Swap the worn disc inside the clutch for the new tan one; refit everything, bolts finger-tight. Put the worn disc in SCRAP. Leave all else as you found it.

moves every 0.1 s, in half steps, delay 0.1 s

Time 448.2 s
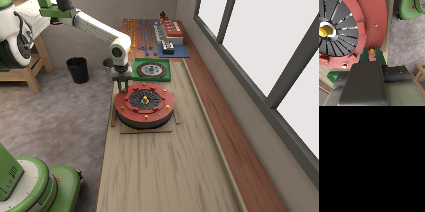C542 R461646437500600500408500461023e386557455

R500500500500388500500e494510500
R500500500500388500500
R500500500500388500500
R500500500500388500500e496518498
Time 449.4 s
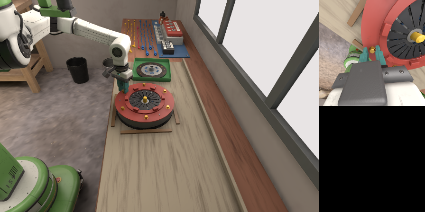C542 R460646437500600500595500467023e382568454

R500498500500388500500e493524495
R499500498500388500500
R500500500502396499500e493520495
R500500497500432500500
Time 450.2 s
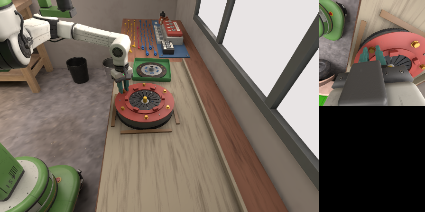C542 R461646437500600500578500563023e381574453

R500498500500500500485
hold
hold
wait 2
R500500500
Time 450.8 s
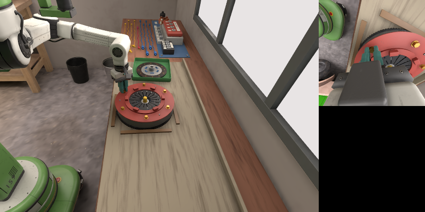C542 R461646437500600500578500563013e381574453

hold
hold
R500500500500524500500
R500500500500566500500
R500500500500600500500e505474506
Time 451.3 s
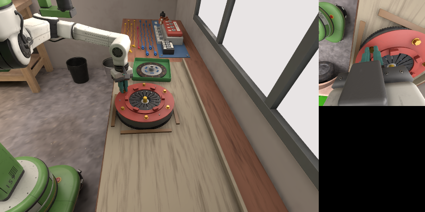C542 R461646437500600500589500545013e381573453

R500500500500610500500
R500500500500612500500
R500500500500612500500e507476505
R500500500500612500500
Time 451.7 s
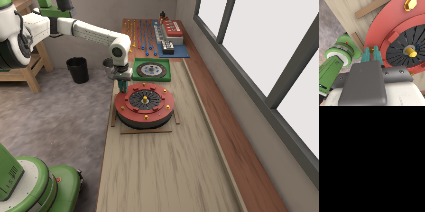C542 R461646437500600500591500458013e382567454

R500500500500612500500e507472505
R498500501500612500500
R498500501500612500500
R498500501500612500500e510480502
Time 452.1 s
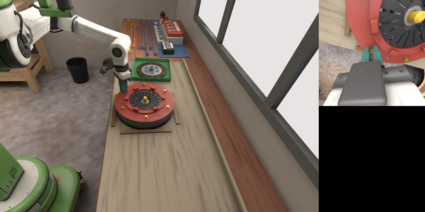C542 R461646437500600500542500409013e383563455

R498500501500612500500
R498500501501612502500
R498500501503612500500e507482502
R498500501500612500500
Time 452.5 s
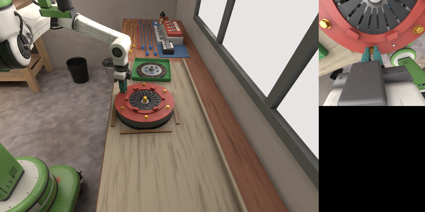C542 R461646437500600500463500407013e385559455

R498500501500612500500e504482502
R498500501503612500500
R498500501503612500500
R498500501500612500500e507486502
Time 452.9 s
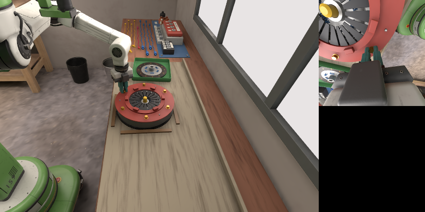C542 R461646437500600500407500462013e386556455

R498500501500612500500
R498500501500612500500
R500500503500612500500e506486500
R500500503500612500500
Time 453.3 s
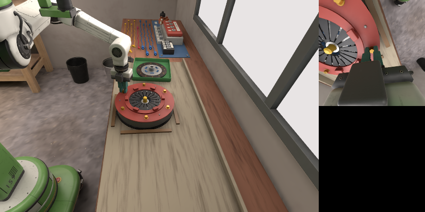C542 R461646437500600499413500550013e387554455

R500500503503612500500
R500500503502612499500e503488500
R500500503500612500500
R500500503500588500510
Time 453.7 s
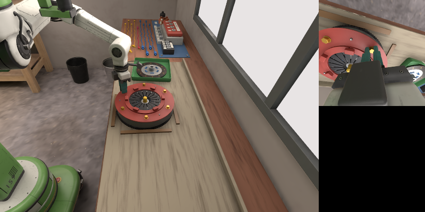C542 R460646437500600500466500594013e388551456

R501500502500546500500
hold
hold
hold
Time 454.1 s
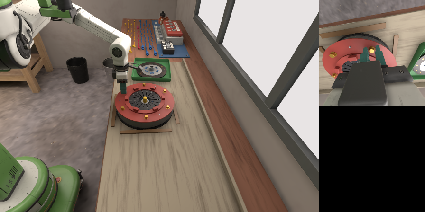C542 R461646437500600500486500599023e389551456

hold
R499500498502476499500
R499500498500434500500e500498500
R500498500500400500500
R500498500500390500500
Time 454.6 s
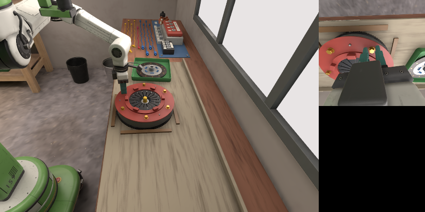C542 R461646437500600500448500585023e388551456

R499500498500388500500
R500500500500388500500e497510500
R500500500500388500500
R500498500500388500500
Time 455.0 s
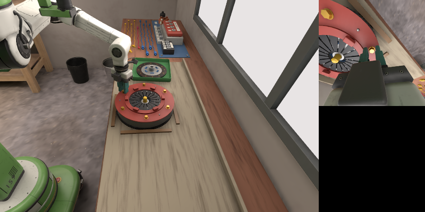C542 R461646437500600500405500532023e387554455

R500500500500388500500e496508501
R500500500500388500500
R500500500500388500500
R499498498500388500500e494510500
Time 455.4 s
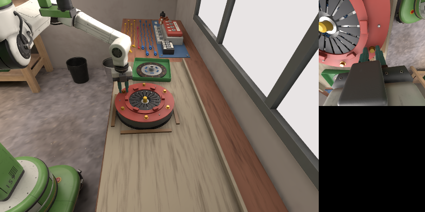C542 R461646437500600500412500453023e386557455

R499500498500388500500
R500498500500388500500
R500498500500388500500
R500500500500388500500e496514498
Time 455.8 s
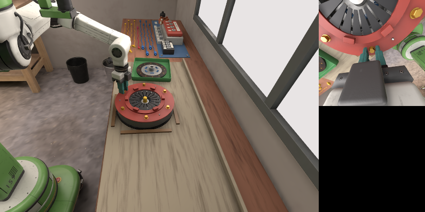C542 R461646437500600500482500402023e384560455

R500500500500388500500
R500500500500388500500
R500500500500390500500e493518498
R500498500500390500500
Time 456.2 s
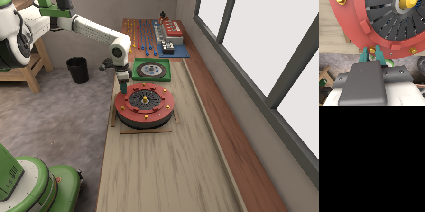C542 R460646437500600500559500419023e383564454

R500500500500388500500e493516498
R499500498500388500500
R500500500500388500500
R500500500500388500500e493526495
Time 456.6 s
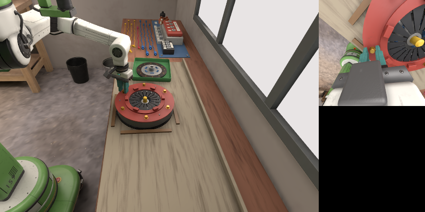C542 R460646437500600500599500486023e382568454

R500498500500388500500
R499498498500388500500e493522495
R500500500502412499500
R500500500502454499500
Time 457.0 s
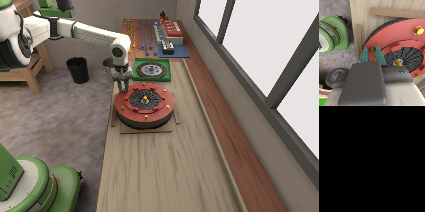C542 R460646437500600500582500557023e381573453

hold
hold
hold
R500500500500502500485
hold
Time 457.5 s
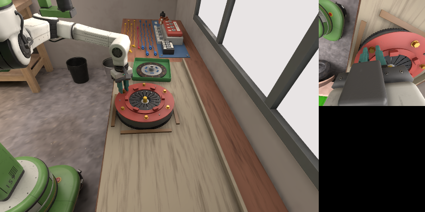C542 R460646437500600501579499562023e380573453

hold
hold
hold
hold
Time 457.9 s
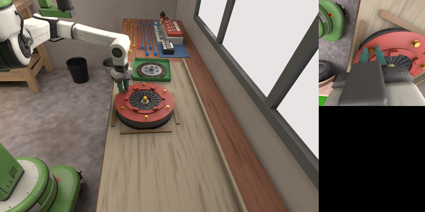C542 R460646437500600500579500561014e380573453

hold
hold
R500500500500524500500
R500500500500566500500e505484503
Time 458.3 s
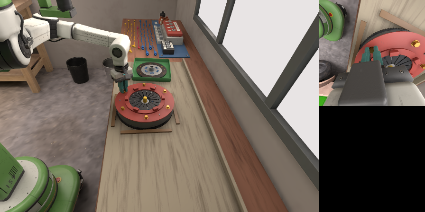C542 R460646437500600500586500551013e380573453

R500500500500598500500
R500500500500610500500e508470506
R500500500500612500500
R500500500501612502500
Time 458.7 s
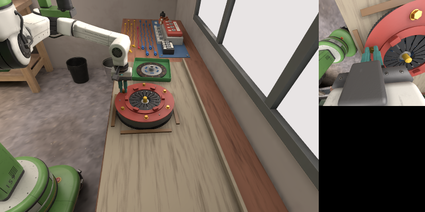C542 R461646437501600500597499476013e382568454

R499500498501612502500e507476505
R499500498501612502500
R499500498501612502500
R497500500501612502500e508476504
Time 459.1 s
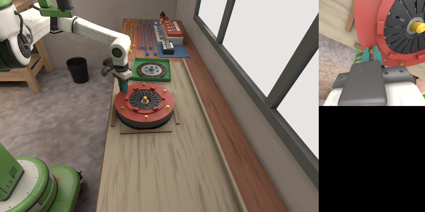C542 R461646437501600500558500419013e383564455

R497500500498612501500
R497500500500612503500
R497500500501612502500e510480502
R498500501501612502500
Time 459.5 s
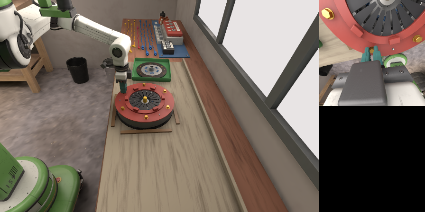C542 R461646437500600500481500402013e385560455

R498500501501612502500
R498500501500612500500e504484502
R498500501500612500500
R498500501500612500500
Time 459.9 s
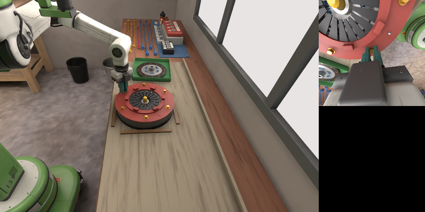C542 R461646437500600499416500445013e386557455

R498500501502612499500e507484502
R500500503502612499500
R500500503503612500500
R500500503503612500500
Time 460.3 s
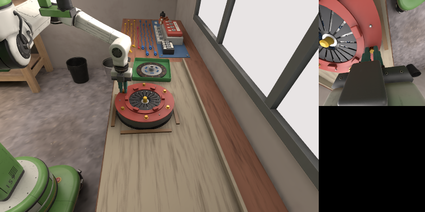C542 R461646437500600500403500523013e387554455

R500500503500612500500e506486500
R500500503500612500500
R500500503502612499500
R500500503502612499500e507490499
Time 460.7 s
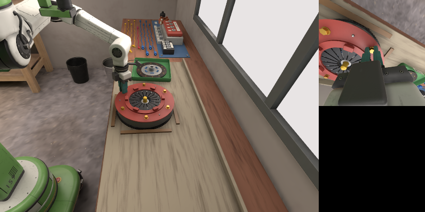C542 R460646437500600500449500586013e388552456

R501500502500588500510
R501500502500546500500
hold
hold
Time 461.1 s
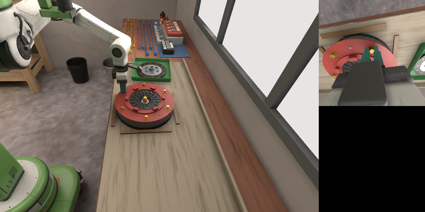C542 R461646437500600500487500599023e389551456

hold
hold
R500498500500476500500
R500498500500436500500
R500500500500404500500e500504500
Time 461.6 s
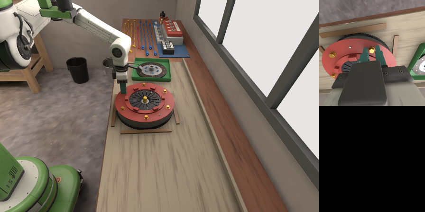C542 R461646437500600500475500597023e388552456

R499500498500392500500
R500498500500390500500
R500500500500390500500
R500500500500392500500e497510500
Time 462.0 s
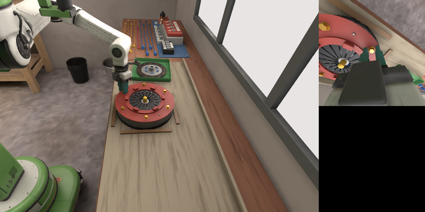C542 R461646437500600500415500552023e387554455

R499500498501392502500
R500498500501392502500e498506501
R500500500500390500500
R500500500500390500500e494512500
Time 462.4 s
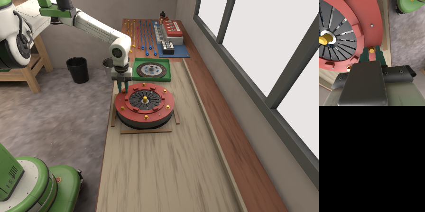C542 R461646437500600500403500477023e386556455

R500500500500392500500
R500498500500392500500e494508500
R499498498500390500500
R499500498500390500500
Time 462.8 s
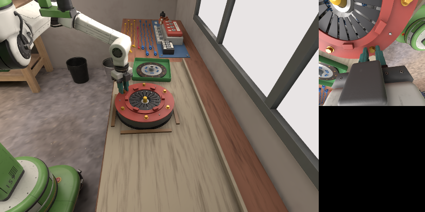C542 R460646437500600500447500415023e385558455

R500500500500392500500e493518498
R500500500500414500500
R500500500500456500500
hold
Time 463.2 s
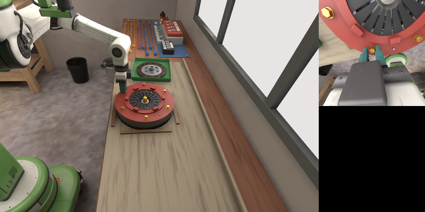C542 R460646437500600500513500401023e384561455

hold
R500498500500500500484
hold
hold
hold
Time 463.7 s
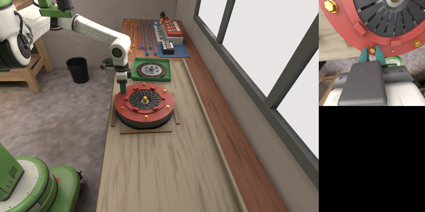C542 R460646437500600500513500401014e384561455

hold
hold
R500500500500508500500
R500500500500542500500
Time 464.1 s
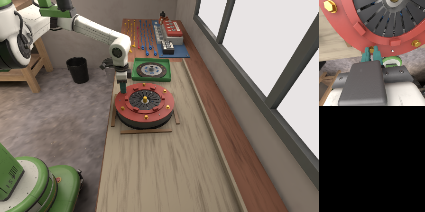C542 R460646437500600500513500401013e384561455

R500500500503578500500e510482502
R500500500502596499500
R500500500500600500500
R500500500500602500500e504484502
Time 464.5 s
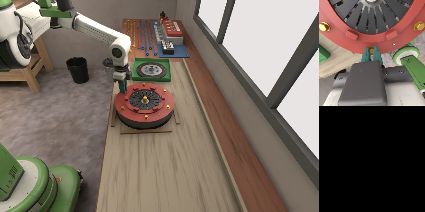C542 R460646437500600500459500409013e385559455

R500500500500602500500
R500500500500602500500
R500500500500600500500e507486502
R500500500500600500500
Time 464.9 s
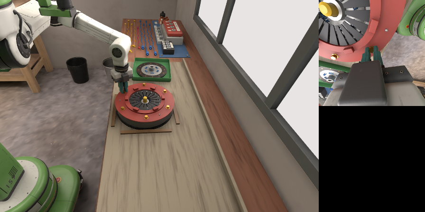C542 R461646437500600500409500459013e387556455

R500500500500602500500
R500500500500602500500e506488500
R500500500500602500500
R500500500500602500500
